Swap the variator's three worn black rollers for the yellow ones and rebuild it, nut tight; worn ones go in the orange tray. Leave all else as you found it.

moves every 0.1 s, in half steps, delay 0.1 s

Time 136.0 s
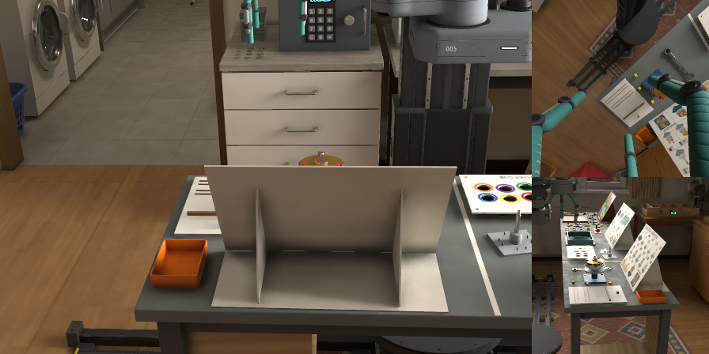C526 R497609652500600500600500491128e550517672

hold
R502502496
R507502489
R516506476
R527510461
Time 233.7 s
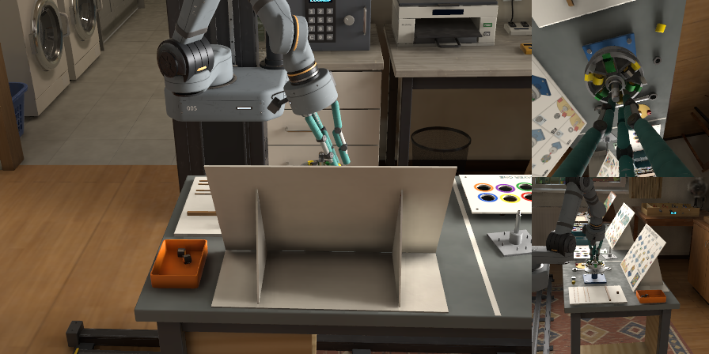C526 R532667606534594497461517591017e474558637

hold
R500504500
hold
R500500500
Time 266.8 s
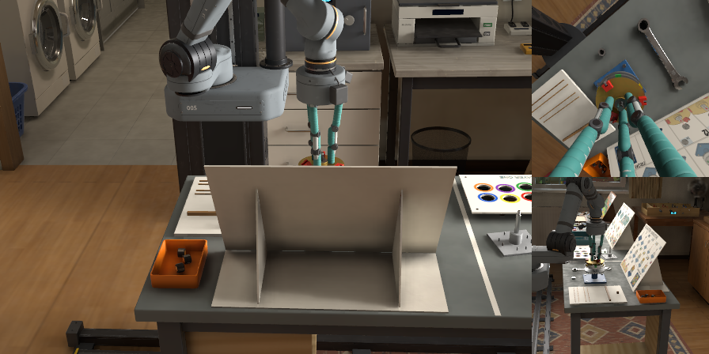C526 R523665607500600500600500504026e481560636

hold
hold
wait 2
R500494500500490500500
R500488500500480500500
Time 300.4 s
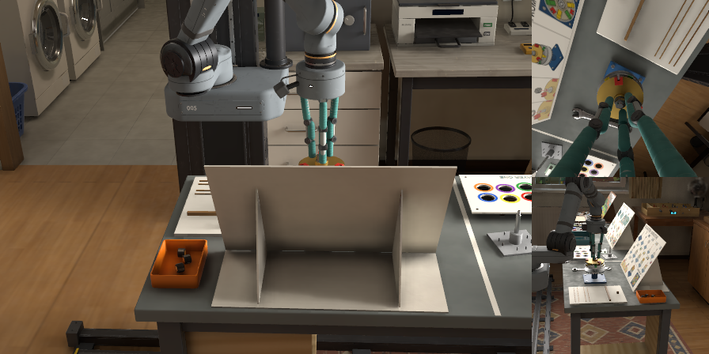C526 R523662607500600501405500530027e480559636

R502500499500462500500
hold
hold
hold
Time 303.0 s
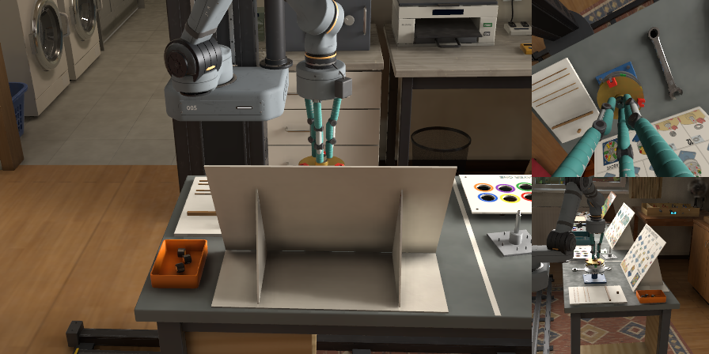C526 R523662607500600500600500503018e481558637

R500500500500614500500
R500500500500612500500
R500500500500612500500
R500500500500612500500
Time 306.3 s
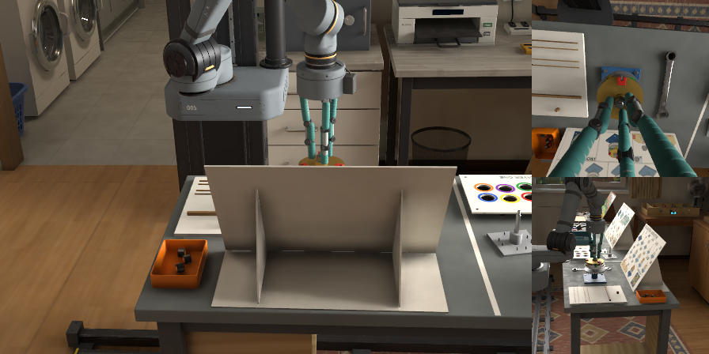C526 R523662607500600500560500580027e481559637

R500500500500392500500
R500500500500394500500
R500500500498412501500
R500500500498434501500
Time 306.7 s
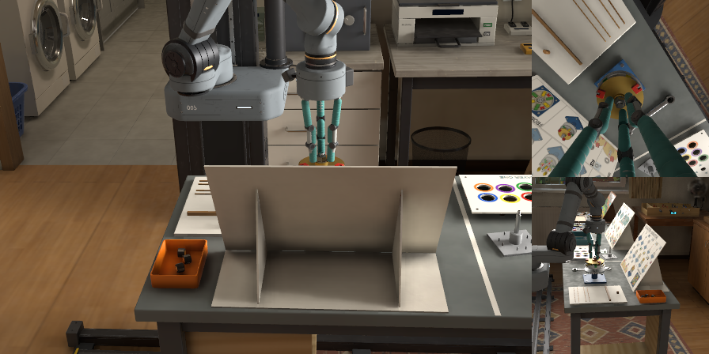C526 R523662607500600500493500600027e481559636

R500500500500464500500
hold
hold
R500500500500500500473
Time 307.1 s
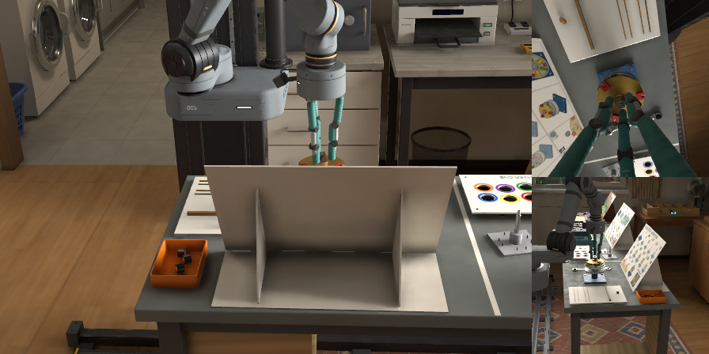C526 R523662607500600500462500593027e481559636

hold
hold
hold
hold
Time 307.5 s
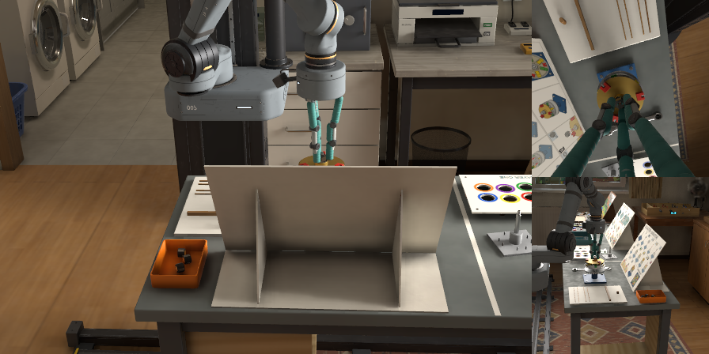C526 R523662607500600500462500593019e481559636

hold
hold
hold
hold
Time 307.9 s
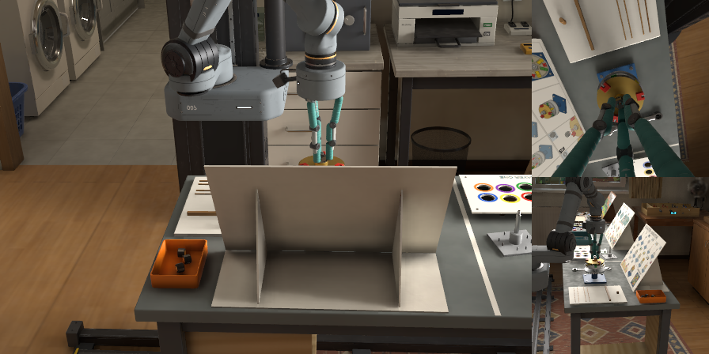C526 R523662607500600500462500593018e481559636

hold
R500498500500526500500
R500498500500554500500
R500498500500580500500
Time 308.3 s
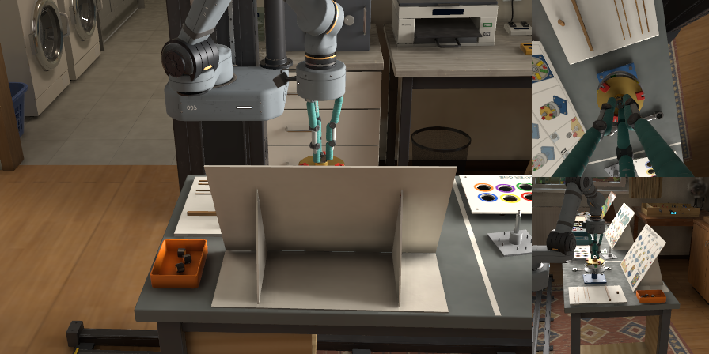C526 R523662607500600500476500597018e481559636

R500498500500598500500
R502498499500608500500
R502498499500610500500e499504498
R500498500500610500500
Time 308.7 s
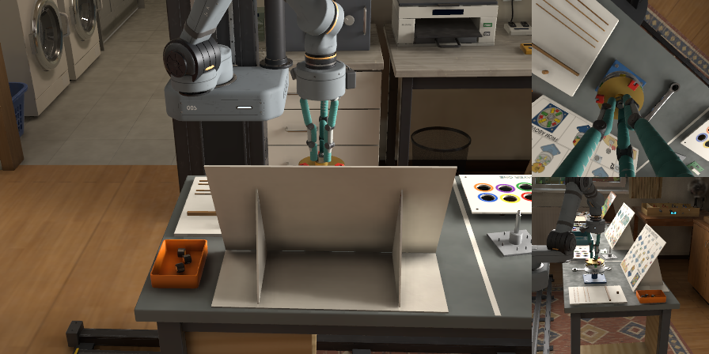C526 R523662607500600500548500588018e481559636

R500498500502610499500
R500498500500608500500
R500498500500608500500
R500498500500608500500
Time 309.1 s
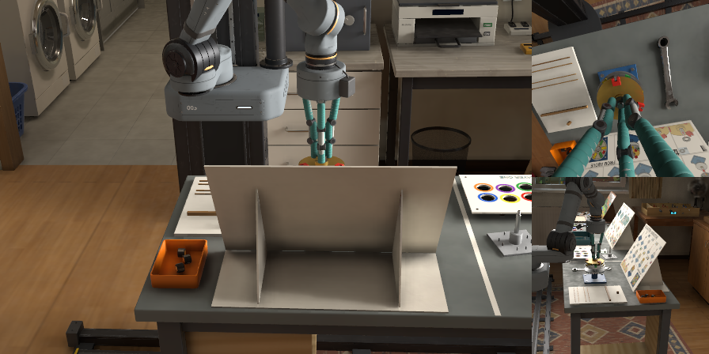C526 R523662607500600500597500524018e481559636

R500500500500608500500
R500500500500612500500
R500500500500606500500
R500500500500582500500
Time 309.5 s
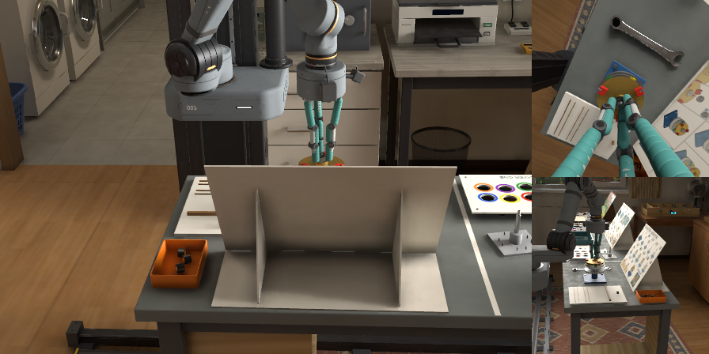C526 R523662607500600500589500455018e482558637

R500500500500492500500
hold
hold
hold
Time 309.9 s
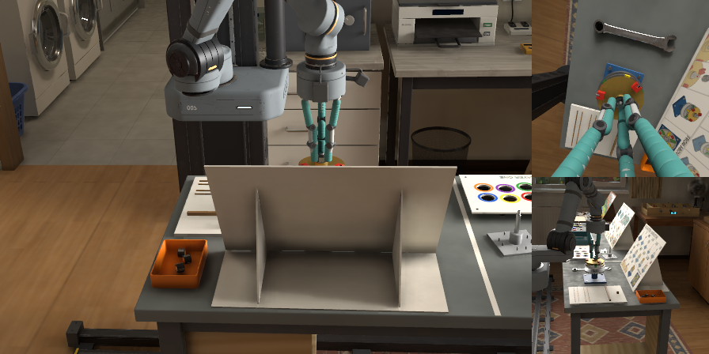C526 R523662607500600500582500442017e482558637

hold
R500500500500500500510
hold
hold
hold
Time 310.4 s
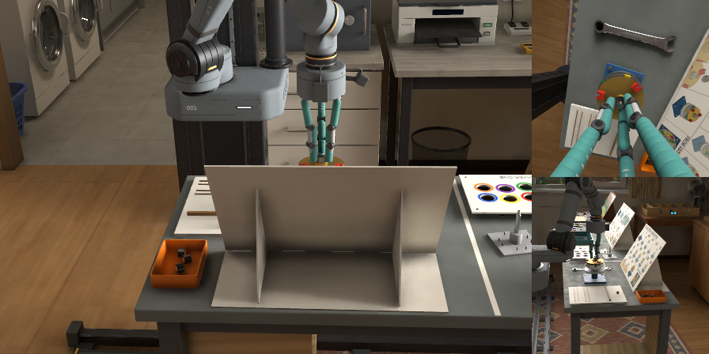C526 R523662607500600500581500442028e482558637

hold
hold
R500492500
R502482499500498500518
R508470501500488500500
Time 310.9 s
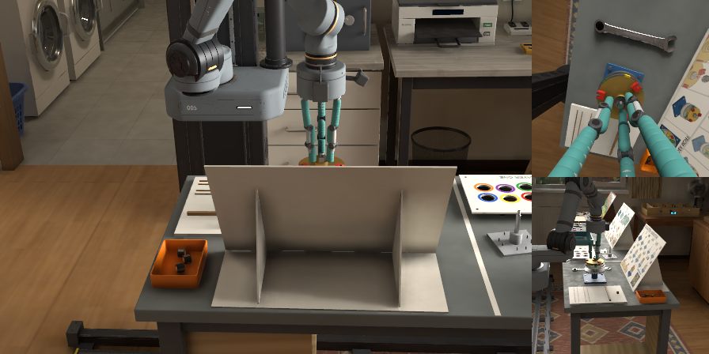C526 R523661607500600500582500442028e481558637

R518466500500476500500
R534474497500452500500
R547486497500428500500
R551494496500410500500
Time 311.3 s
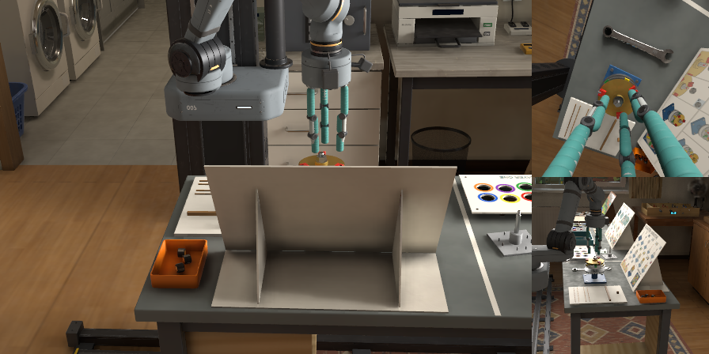C526 R529655607500600500594500467046e485558637

R551498496500398500500
R548502498500396500500
R548502498499396498500
R544506497499396498500
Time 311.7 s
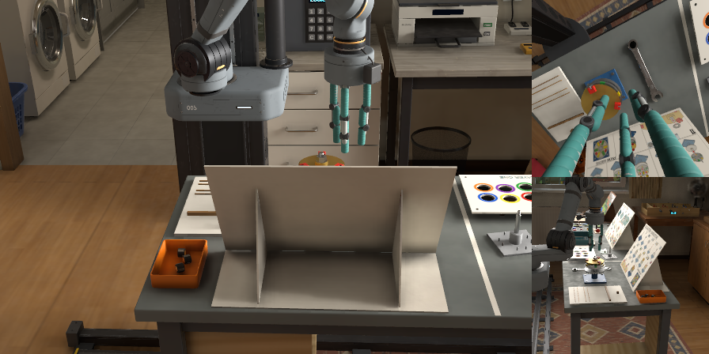C526 R539655606500600501595500532046e492561636

R539510496499394498500
R537518497500396500500
R534522497500396500500
R530528498499394498500
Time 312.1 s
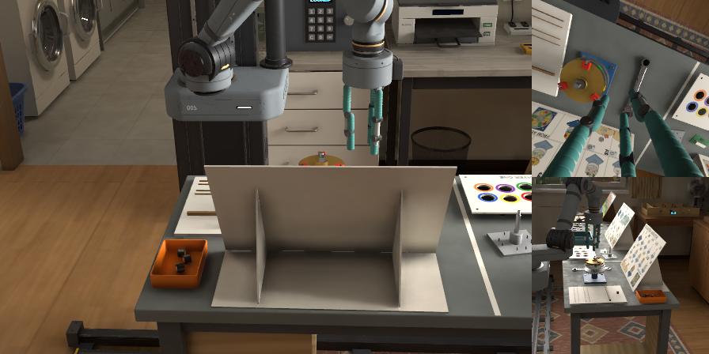C526 R548657605500600501543500590046e499565634

R526532499499394498500
R523534499499396498500
R524538498499396498500
R524540498500396500500
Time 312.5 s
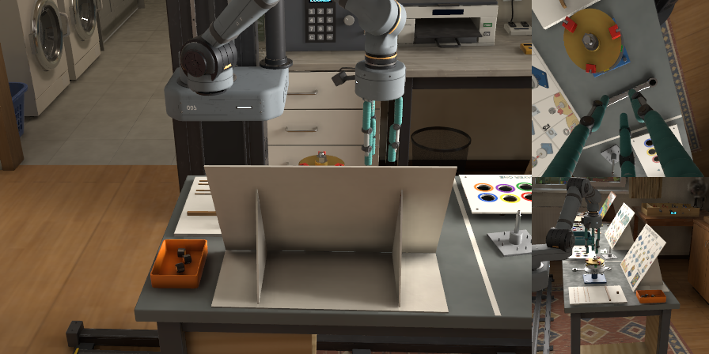C526 R554665605500600500456500590046e507571632

R524542498500398500500
R524544498499404498500
R524544498499410498500
R523538499499428498500
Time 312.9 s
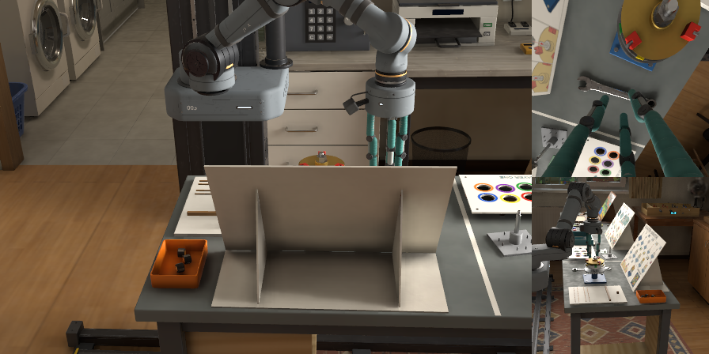C526 R560675605500600500406500534046e513577630

R520534499500448500500
R513526500500470500500
R504520499
R500510500
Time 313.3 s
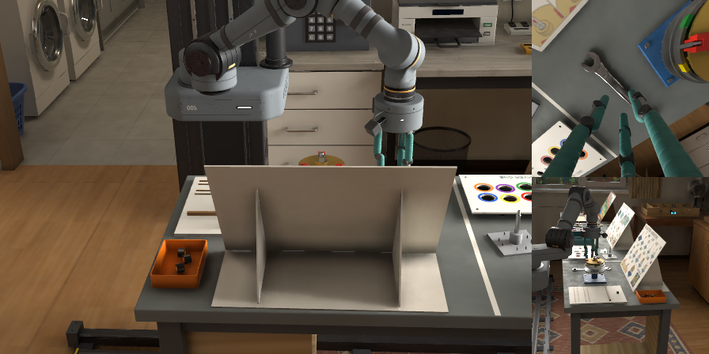C526 R563682604499600500400499501046e517581629

hold
hold
hold
hold
R499508498
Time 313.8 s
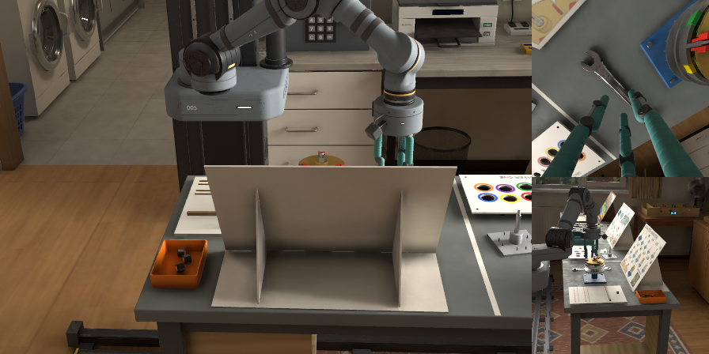C526 R563682604500600500400500502046e516581629

R497516500
R498528501
R500534500
R500534500
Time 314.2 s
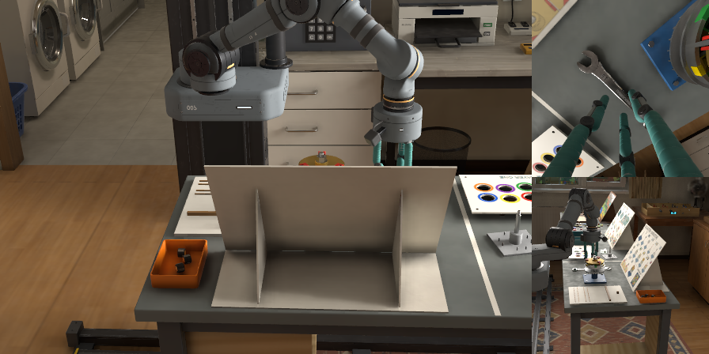C526 R563687605500600500400500501046e517583629

R500528500
R500518500
R499512498
R499508498
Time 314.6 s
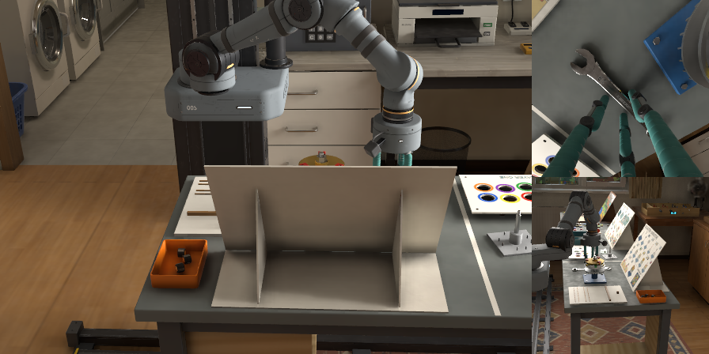C526 R563693604500600500400500502046e519586628

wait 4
R500502500
R500504500
R500500500
hold
hold
hold
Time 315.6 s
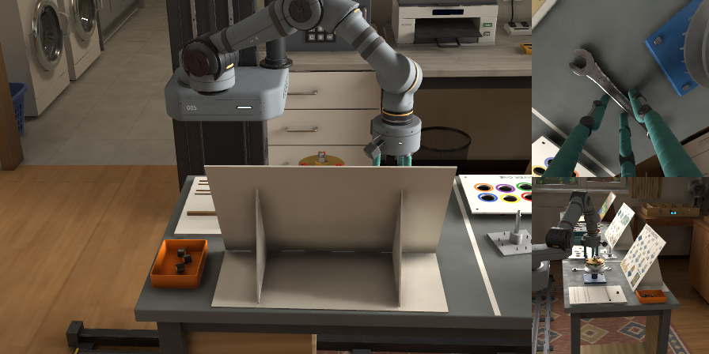C526 R562693604500600500400500502046e519587628

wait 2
R500500500500500500460
R500500500500500500460
R500500500500500500460
R500500500500500500460
R500500500500500500466
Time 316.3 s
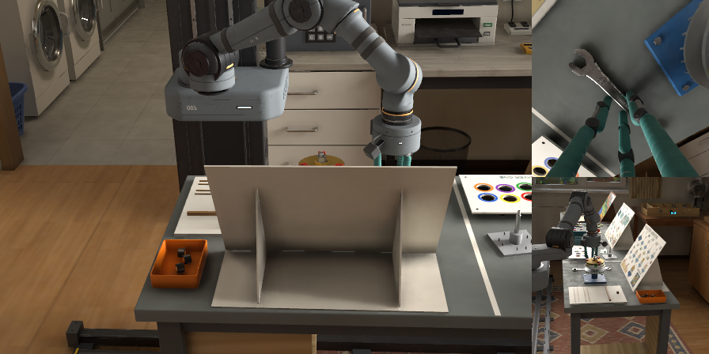C526 R562693604500600500400500502031e519587628

hold
hold
hold
hold
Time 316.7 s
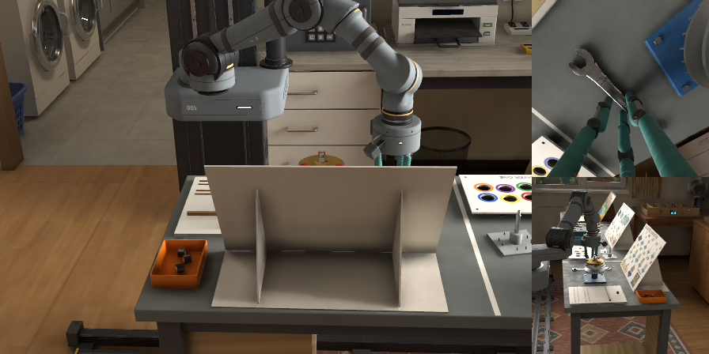C526 R562693604500600500400500501030e519587628

hold
R500494500
R500486500
R500476500
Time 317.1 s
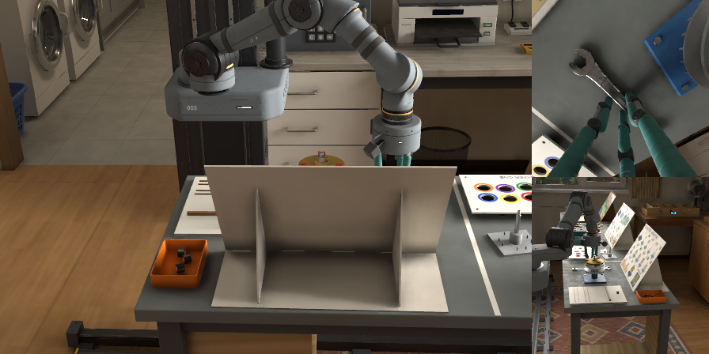C526 R562692604500600500400500502030e518586628

R500468500
R500456500
R500442500
R500428500
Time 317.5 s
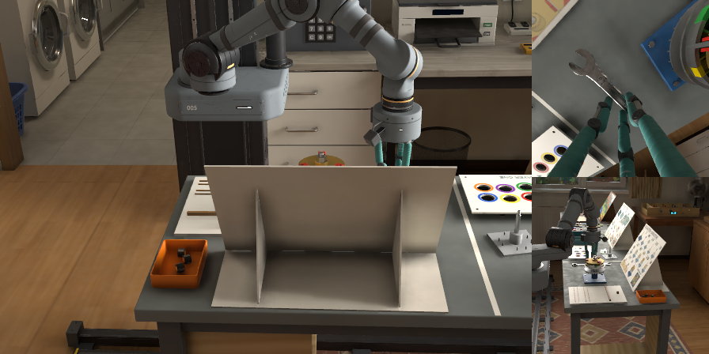C526 R562682604500600500400500502030e516581629

R501416502
R500414503500502500500
R497418503500508500500
R493428511501518502500
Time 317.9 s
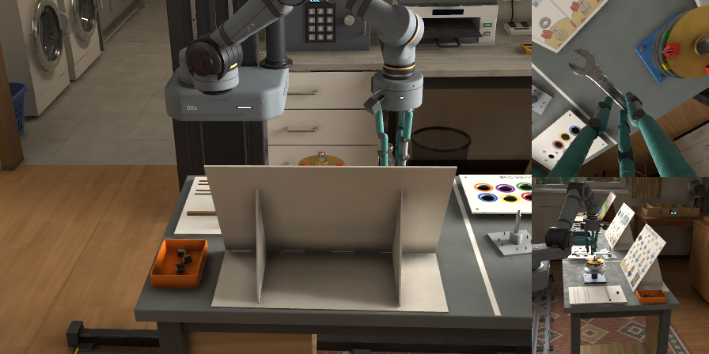C526 R562666605501600500400501503030e513575631

R487444519501528502500
R482464531500534500500
R474480540500536500500
R472490544501536502500
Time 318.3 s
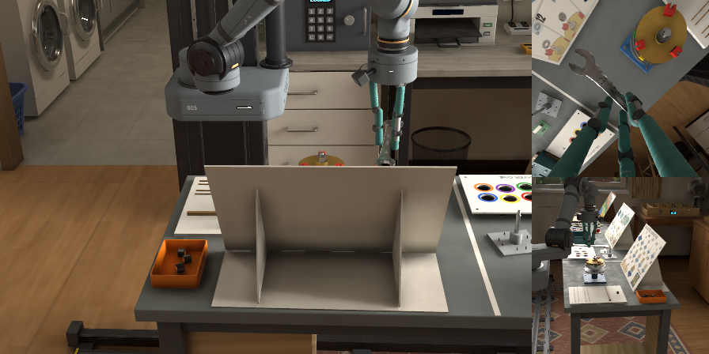C526 R559655611501600500404501528030e506566637

R472496544501538502500
R472500544501538502500
R472500544501536502500
R471500543501534502500
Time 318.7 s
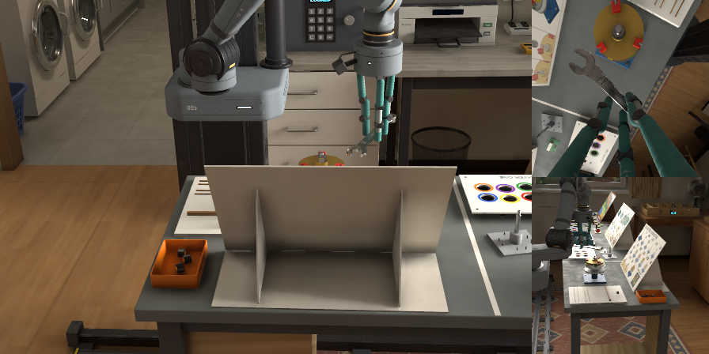C526 R552655621500600500416500554030e500561642

R472502542501532502500
R477508538500526500500
R480514532500520500500
R487520522501514502500
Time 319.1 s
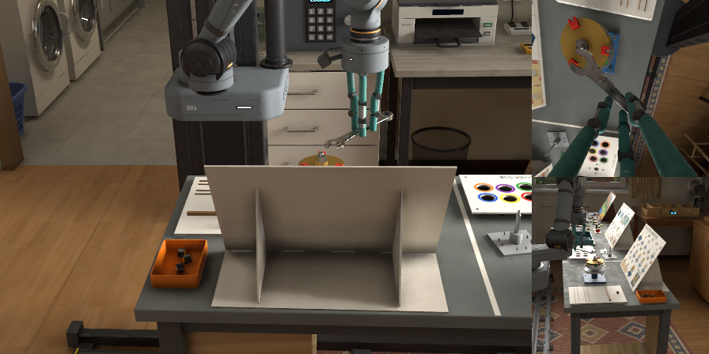C526 R547657629500600499429501570030e495559646

R495522510503508500500
R497520503
R498514501500500500500
hold
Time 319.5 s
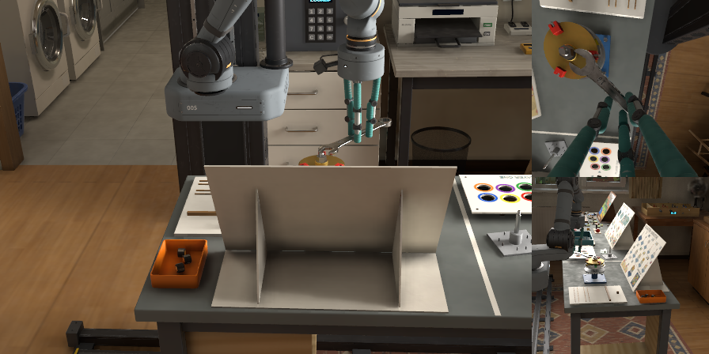C526 R546661630500600500432500573030e496559646

R500500500
hold
hold
hold
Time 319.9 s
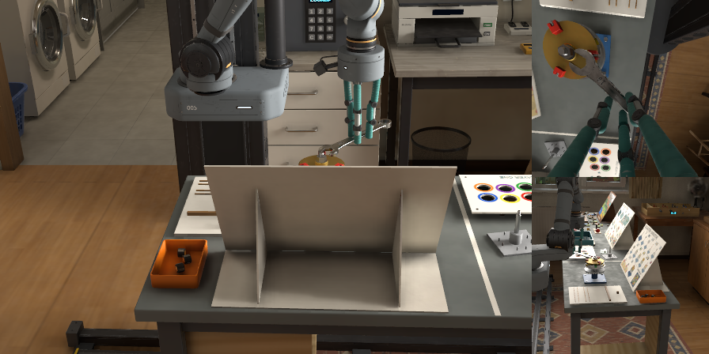C526 R546661630500600500431500573030e496559646

hold
R497500500
R493500498500496500500
R490498498
R490498495500496500500
R494498492
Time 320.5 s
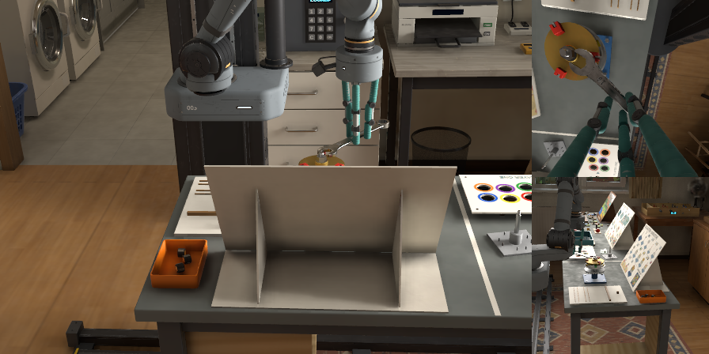C526 R545661630500600500430500571030e495559646

R494500490
R494500490
R492500488
R494498490
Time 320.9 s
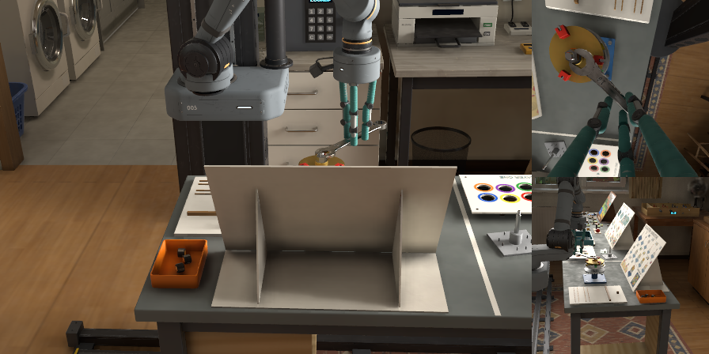C526 R544662628500600500429500570030e494559645

R495498491
R492498488
R490500485
R489500483
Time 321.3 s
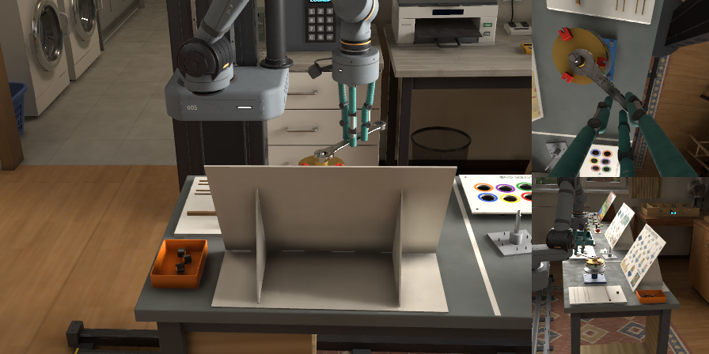C526 R543661627501600501430500571030e493559644

R489500483
hold
hold
hold
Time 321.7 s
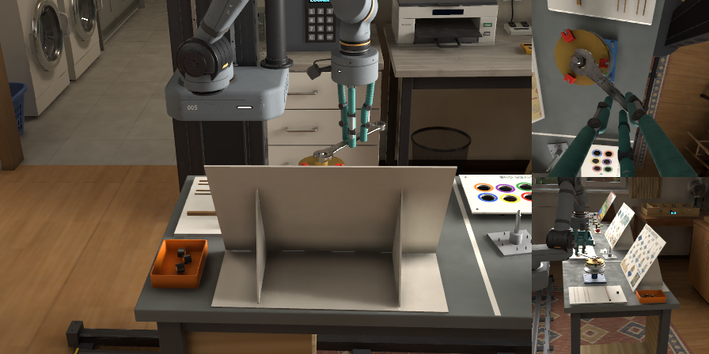C526 R543661625501600501430500571030e493559644

hold
R500500487498510501500
R507500481498520501500
R512500477498530501500
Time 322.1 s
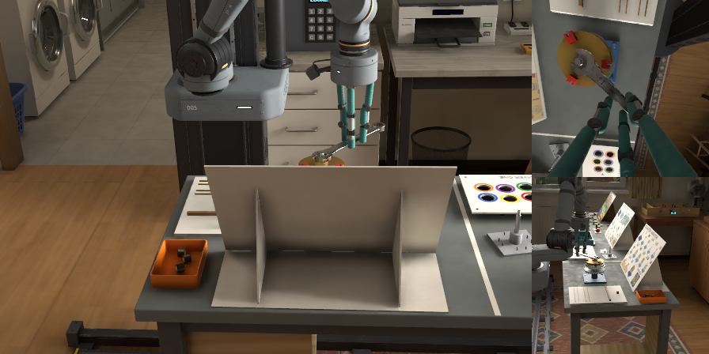C526 R543661624500600501432500573030e493559643

R514498470497536500500
R514498464499542498500
R515498461499544498500
R511498460497546500500
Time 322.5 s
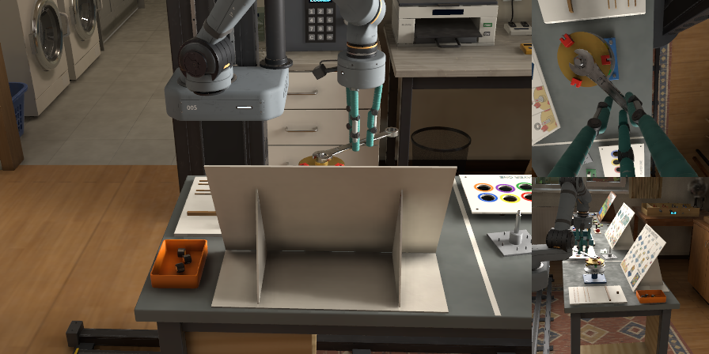C526 R546662620500600501449499586030e497561641

R509498458497546500500
R506498458497546500500
R502498456497546500500
R499498456497546500500
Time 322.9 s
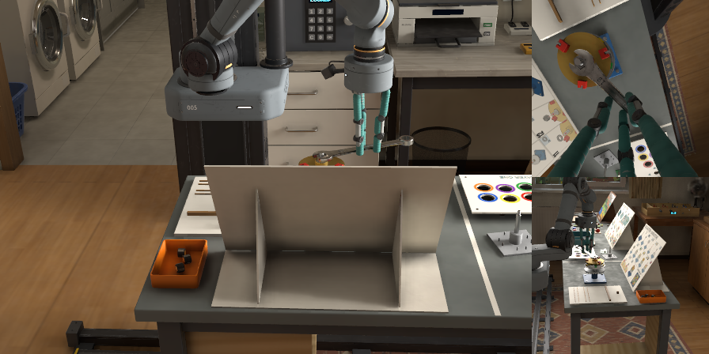C526 R549662612499600501478499597030e501564636

R498498454497548500500
R494498453497550500500
R491498452497550500500
R488498452497550500500
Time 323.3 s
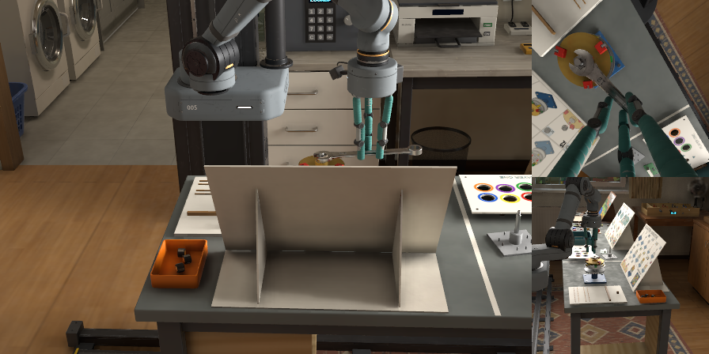C526 R549662605500600501505499600030e502566633

R484498453497552500500
R480498451497552500500
R477498451497552500500
R474498451496554501500
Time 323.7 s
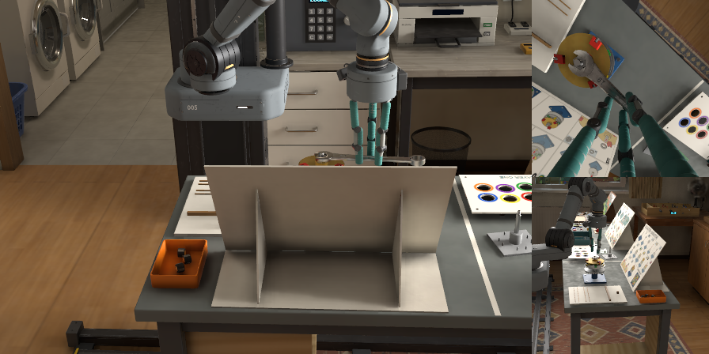C526 R548662599500600502532498595030e502567629

R470498452496554501500
R466498453496554501500
R463498453497554503500
R464498457497548503500
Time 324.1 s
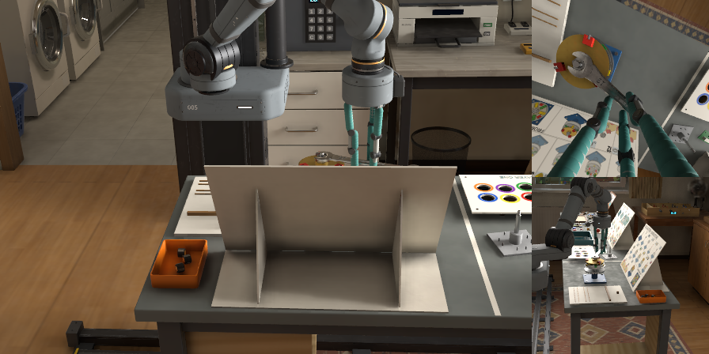C526 R545662594501600501554499584031e500568627

R464498460497542503500
R465498464497538503500
R464498467497534503500
R467498470495526504500
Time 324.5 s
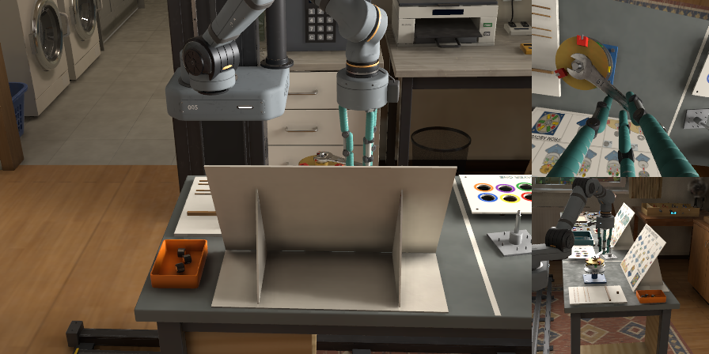C526 R542662590502600502571498571033e498568625

hold
hold
hold
hold
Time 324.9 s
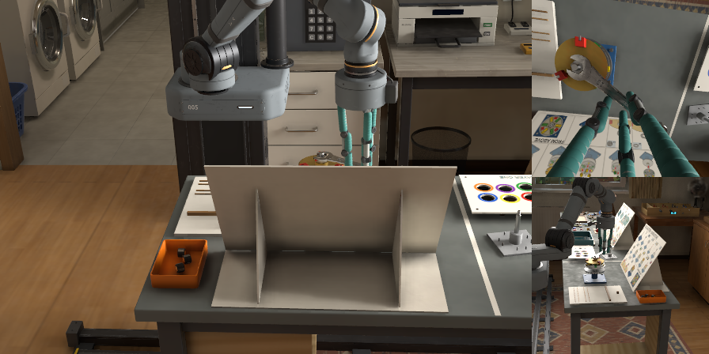C526 R542662590502600502572498569033e498568625

hold
hold
R475500477497510505500
R482500481497502505500
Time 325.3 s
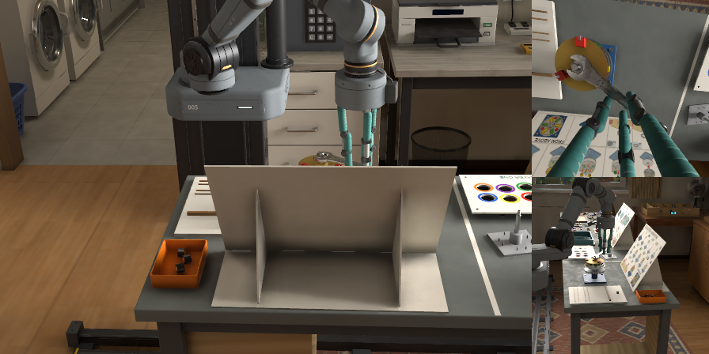C526 R542662590502600502572498569033e498568625

R487498488495494504500
R491498492495488504500
R495500497498488504500
R496500501500488503500
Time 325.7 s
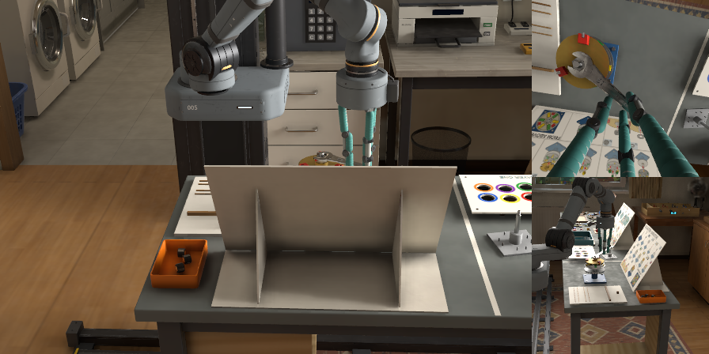C526 R543661590501600500565499576031e499568626

R496500501
hold
hold
hold
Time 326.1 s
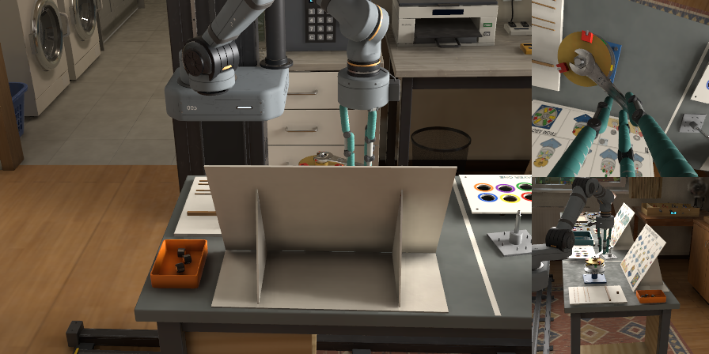C526 R543662590501600500562499578030e499568626

R502498499
R507498496
R515498493
R522496489
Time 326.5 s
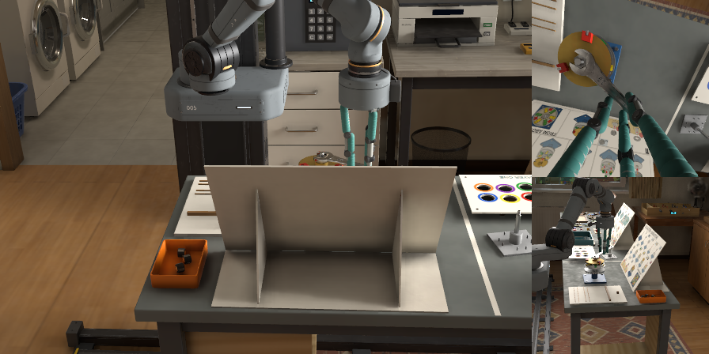C526 R543662590500600501562500578030e500569626

R530494485
R524496491
R520482493499496498500
R521470498499490498500
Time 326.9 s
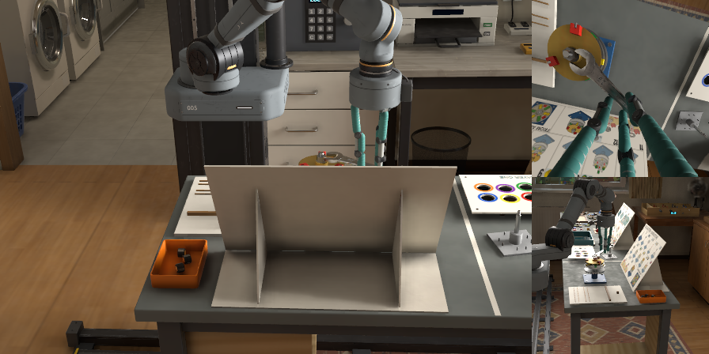C526 R549660588500600500561500579030e505571625

R521474506500476500500
R519486516498462501500
R518492521498450501500
R518492524500440500500
